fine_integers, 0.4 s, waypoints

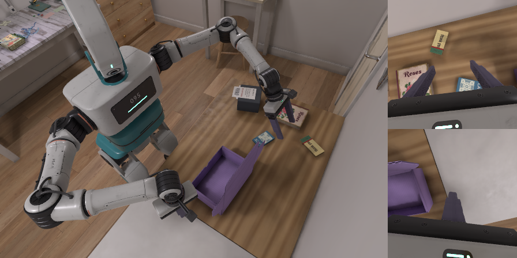R 495 -186 904, 0 0 -100, -35 -94 0, 0. L 620 368 876, 47 -1 -88, -1 -100 0, 98. Base. Camera 739 -297 1728, -43 41 -81, 78 62 -10
49496,-18577,90350,-30906,5611,45,0,61987,36829,87640,30466,-220,7575,9818,0,0,0

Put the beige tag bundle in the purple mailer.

49557,-18628,90344,-30904,5606,56,0,74038,40865,83573,29462,-161,10826,9823,-7,2,0
